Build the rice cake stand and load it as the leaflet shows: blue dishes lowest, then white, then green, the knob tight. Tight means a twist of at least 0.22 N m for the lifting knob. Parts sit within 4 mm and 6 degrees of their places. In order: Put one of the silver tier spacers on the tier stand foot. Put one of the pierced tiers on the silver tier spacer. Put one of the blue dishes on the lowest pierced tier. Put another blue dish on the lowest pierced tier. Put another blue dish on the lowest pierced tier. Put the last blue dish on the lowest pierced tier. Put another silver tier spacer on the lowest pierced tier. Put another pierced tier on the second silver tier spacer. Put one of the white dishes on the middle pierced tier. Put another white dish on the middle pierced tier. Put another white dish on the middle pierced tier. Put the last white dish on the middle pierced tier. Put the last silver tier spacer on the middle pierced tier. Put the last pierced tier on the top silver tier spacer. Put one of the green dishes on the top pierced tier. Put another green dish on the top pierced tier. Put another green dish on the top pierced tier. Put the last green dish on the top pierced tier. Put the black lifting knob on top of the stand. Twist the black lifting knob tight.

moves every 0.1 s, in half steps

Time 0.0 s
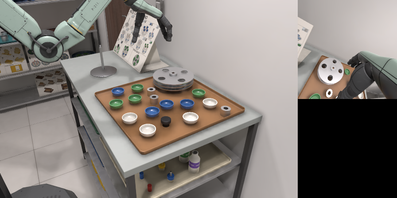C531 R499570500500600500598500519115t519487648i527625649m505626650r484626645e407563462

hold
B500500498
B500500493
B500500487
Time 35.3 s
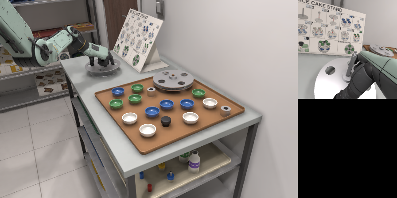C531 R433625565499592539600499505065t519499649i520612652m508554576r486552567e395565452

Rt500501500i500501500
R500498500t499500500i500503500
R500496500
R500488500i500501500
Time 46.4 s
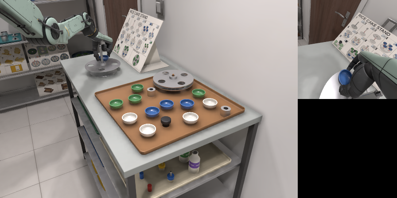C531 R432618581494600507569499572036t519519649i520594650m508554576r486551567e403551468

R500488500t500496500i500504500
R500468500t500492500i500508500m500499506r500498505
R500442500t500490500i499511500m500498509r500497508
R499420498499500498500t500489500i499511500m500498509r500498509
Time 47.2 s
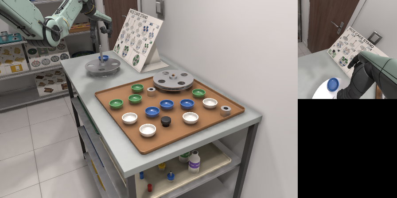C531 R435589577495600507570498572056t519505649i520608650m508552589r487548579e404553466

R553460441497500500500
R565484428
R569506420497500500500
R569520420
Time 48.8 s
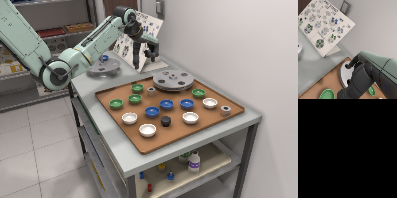C531 R494602509498600503570499571056t519505649i520608650m508553589r487549580e420573426

R569522423
R568522421499500498500
R568524421499500498500
R568524421
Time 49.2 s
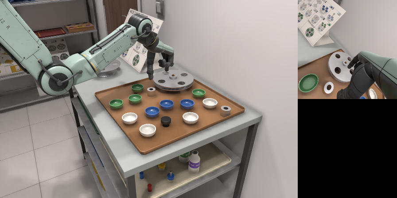C531 R509607492499600502570499572056t519505649i520608650m508553589r487549580e423574419

R569522423499500498500
R567522424
R566524423497500497500
R566524423
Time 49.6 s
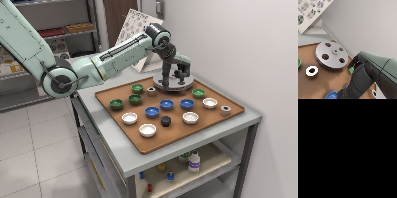C531 R522612477500600502570499572056t519505649i520608650m508553589r487549580e429573414

R558524432
R548526445499502498500
R534524462
R519520479
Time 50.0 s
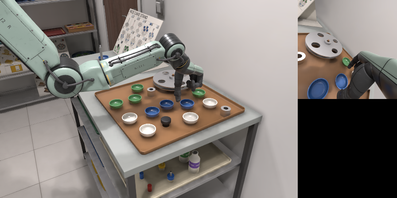C531 R534618464501600501570499571056t519505649i520608650m508553589r487549580e435571411

R508514491
hold
hold
hold
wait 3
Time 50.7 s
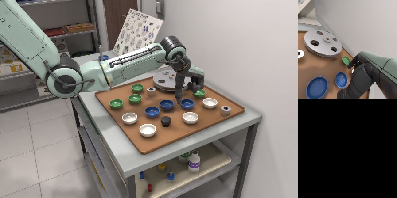C531 R534619463501600501570499571056t519505649i520608650m508553589r487549580e435571411

R500520503t500502500i499499500
R500538503498498501500t500505500i499495500
R500542503t500509500i500492500
R501532502t500511500i500490500
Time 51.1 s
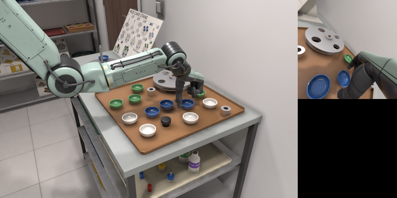C531 R534625464500600500569500572050t519509649i519603650m508553589r487549580e435570411

R498518501t500511500i500489500
Rt500510500i500489500
Rt500499500i500499500
Rt501504499i501495499m500500499r500500499
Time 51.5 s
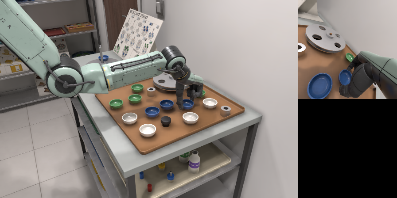C531 R534628464500600500569500572035t519519649i519593650m508553589r487549580e435571411

Rt501511498i502489498m500500496r500500496
Rt501519497i502481497
Rt501517498m500500496r500500496
Rt501517498i502482498m500500496r500500497
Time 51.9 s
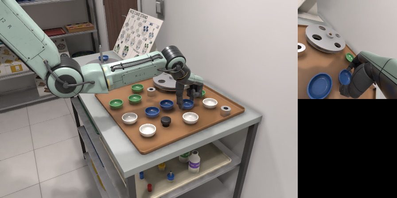C531 R534628464501600500569500572032t519520648i520591650m508553585r487549576e435571411

Rt501518497i502483497m500500496r500500497
Rm500500496r500500497
R500496500t502518497m500500496r500501497
R500482500
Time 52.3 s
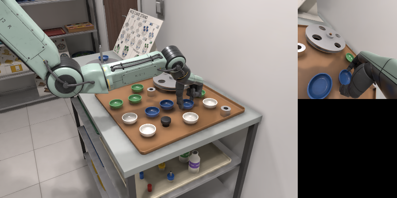C531 R534627464501600500569500572032t519521648i520591650m508553580r487549572e435571411

R496464501500498500500m500500497r500501497
R478446508500494500500m500501497r500501497
R456440515500492500500
R432450525501490502500
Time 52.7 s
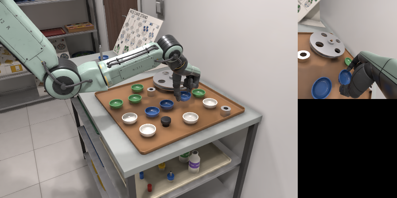C531 R530617466501600500567499574032t519521648i520591650m508554576r487550568e432572411

R413466533501488502500r500501499
R403484536498488501500
R401494537498486501500
R401498537500486503500
